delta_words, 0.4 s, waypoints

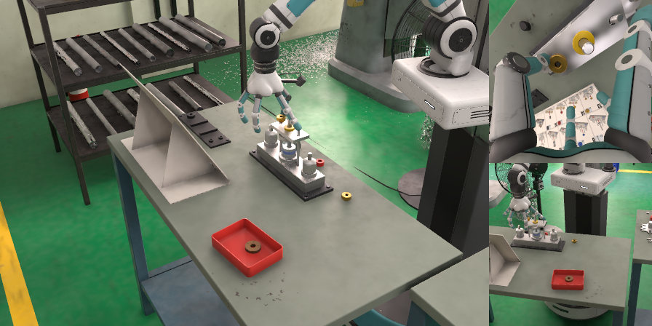R 40 690 1321, 0 100 0, -86 0 -50, 101, tips 0 -60 147, 110 -36 132, 34 47 147, -33 46 147, -112 -36 129. Base. Camera 857, -2 54 84, 100 3 0

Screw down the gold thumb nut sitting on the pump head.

R left 12 near 45 tipaway 0 open 9t500497500i504499496m503504500r496505500l500500500 B500500500
